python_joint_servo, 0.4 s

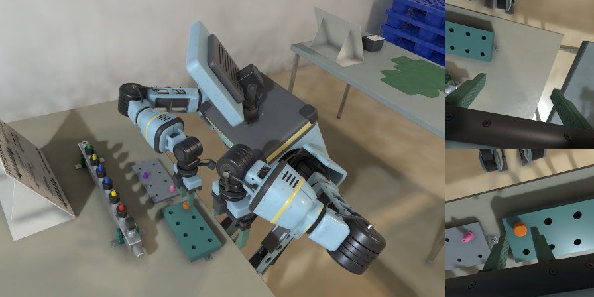R joints 132 16 -95 124 -84 83 -73, 338 -16 68, 0 0 -100, 0 100 0, 37. L joints 158 63 -92 121 120 -107 62, 382 290 257, 0 1 -100, 0 100 1, 110. Torso joints 326. Base. Camera 783 802 994, -46 -65 -60, -85 52 8
right.servo_j([2.300, 0.286, -1.653, 2.172, -1.459, 1.449, -1.273])
right.gripper.move(0.037)
left.servo_j([2.766, 1.093, -1.610, 2.106, 2.097, -1.864, 1.084])
left.gripper.move(0.110)
torso.move(0.326)
base.move(0.000, 0.000, 0.000)

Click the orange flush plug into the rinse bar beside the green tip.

right.servo_j([2.265, 0.278, -1.687, 2.171, -1.508, 1.431, -1.266])
